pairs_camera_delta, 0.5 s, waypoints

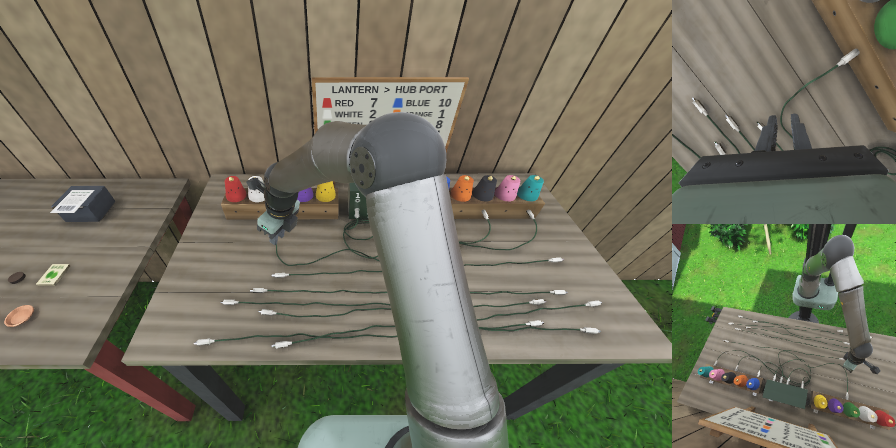R -162 35 805, -21 58 79, 50 -62 60, 19. Base. Head 0 46. Camera 704, 0 -70 -72

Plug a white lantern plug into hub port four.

position x=+7 y=+67 z=-11 rotation rx=-0.3 ry=-19.5 rz=-19.5 | base forward=+0 left=+0 turn_left=+0.0
